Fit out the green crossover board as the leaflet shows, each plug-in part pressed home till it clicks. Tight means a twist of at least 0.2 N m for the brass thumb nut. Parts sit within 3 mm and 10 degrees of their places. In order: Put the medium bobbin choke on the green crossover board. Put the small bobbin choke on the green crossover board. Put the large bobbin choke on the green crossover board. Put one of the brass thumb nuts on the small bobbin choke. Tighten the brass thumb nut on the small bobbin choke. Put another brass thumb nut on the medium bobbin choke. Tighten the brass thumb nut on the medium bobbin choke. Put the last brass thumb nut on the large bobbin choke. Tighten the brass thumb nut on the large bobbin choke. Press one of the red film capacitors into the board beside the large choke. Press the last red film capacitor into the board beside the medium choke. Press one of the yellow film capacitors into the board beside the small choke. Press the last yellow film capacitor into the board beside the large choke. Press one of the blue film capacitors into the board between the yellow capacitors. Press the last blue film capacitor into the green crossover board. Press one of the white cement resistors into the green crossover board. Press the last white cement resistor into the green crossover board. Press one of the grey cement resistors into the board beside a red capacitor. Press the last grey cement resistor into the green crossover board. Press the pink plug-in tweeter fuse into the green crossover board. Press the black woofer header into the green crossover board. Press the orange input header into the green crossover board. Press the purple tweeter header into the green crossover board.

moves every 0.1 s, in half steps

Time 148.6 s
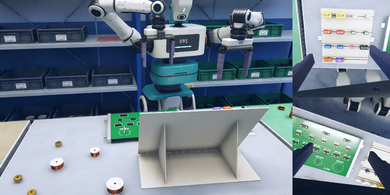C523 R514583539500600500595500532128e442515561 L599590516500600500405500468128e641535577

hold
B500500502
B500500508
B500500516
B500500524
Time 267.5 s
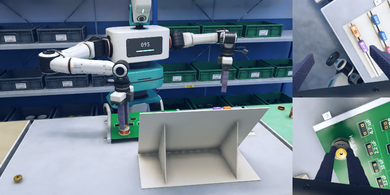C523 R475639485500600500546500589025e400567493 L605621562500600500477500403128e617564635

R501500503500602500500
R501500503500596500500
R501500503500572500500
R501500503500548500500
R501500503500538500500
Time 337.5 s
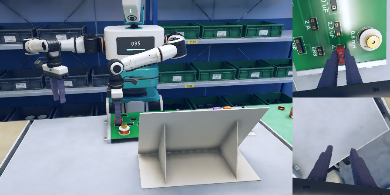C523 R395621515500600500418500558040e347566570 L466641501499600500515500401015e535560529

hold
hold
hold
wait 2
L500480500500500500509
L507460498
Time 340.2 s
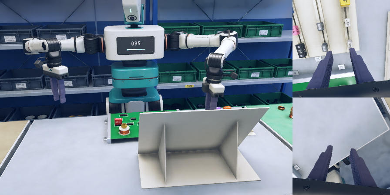C523 R395621515500600500418500558040e346566571 L575633495499600500515500401039e605556563

L604500494
L601500495
L597500495e509502514
L586504495e504498506
L557516497
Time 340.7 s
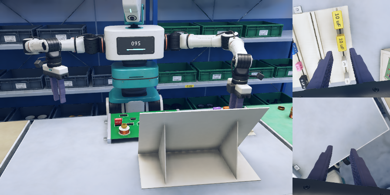C523 R395621515500600500418500558040e347566571 L601634494499600500515500401039e608558568

L529524498
L511518500
L503506499
hold
hold
hold
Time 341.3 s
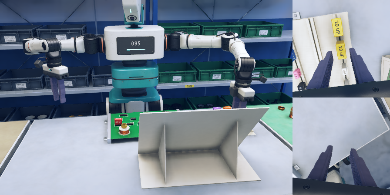C523 R395621515500600500418500558040e347566570 L603637494500600500515500401039e608559568

L500514500
L502530501
L502534501
L501530498
L500516500501500498500
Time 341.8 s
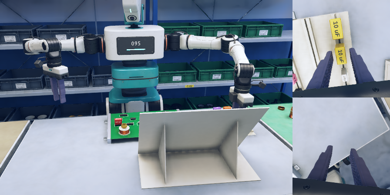C523 R395621515500600500418500558040e347566570 L603644493500600500515500401039e608562567

hold
L500500500
L500500500500500500461
hold
hold
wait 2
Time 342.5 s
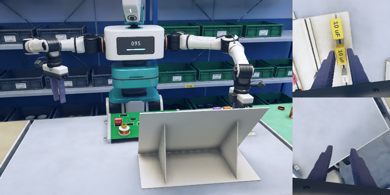C523 R395621515500600500418500558040e347566570 L603644494501600500515500401021e608562567

hold
hold
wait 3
L500478500
L496454500
L478436502
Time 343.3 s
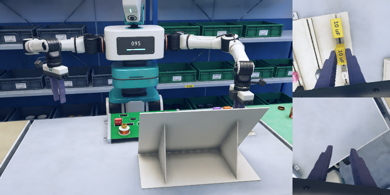C523 R395621515500600500418500558040e347566570 L603639494500600500515500401021e608560568

L455430504
L428448508
L406474510
L397492511e488488482
L397498511e484486476
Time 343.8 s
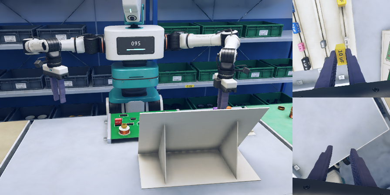C523 R395621515500600500418500558040e347566570 L582628496501600500515500401021e607555566

L397500511e481488473
L395502510e478494470
L395500510e473492466
L397500511e466490461
L397500511e462490459
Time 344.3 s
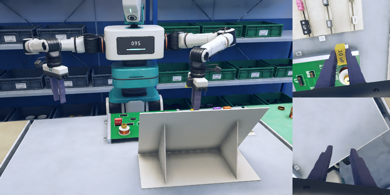C523 R395621515500600500418500558040e347566570 L553628499501600500515500401021e599552557

L395500510e457490457
L395500510
L397500511
L397500511
L397500511
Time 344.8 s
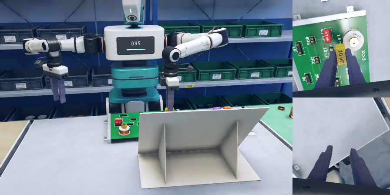C523 R395621515500600500418500558040e347566570 L524628502501600500515500401021e584550544

L395500510499500502500
L398500509
L406508508e428496469
L420518507
L448528505
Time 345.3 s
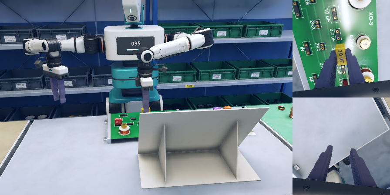C523 R395621515500600500418500558040e347566570 L497630504501600500515500401021e564550534

L478532502
L494522500
hold
hold
hold
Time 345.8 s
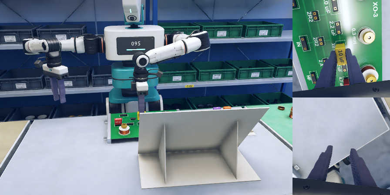C523 R395621515500600500418500558040e347566570 L494634505500600500515500401021e562552533

L500508500
L500516500
L500518500
L503514499
L502510501
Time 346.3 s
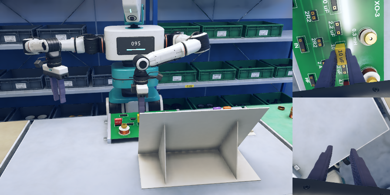C523 R395621515500600500418500558040e347566570 L494638505500600500515500401021e562554532

L502514501
L502520501
L504526501
L504524501
hold
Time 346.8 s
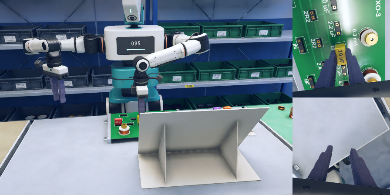C523 R395621515500600500418500558040e347566570 L494639505500600500515500401021e562555532

hold
L502508501
L502498501
L502496501
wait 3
L500498500500500500515
hold
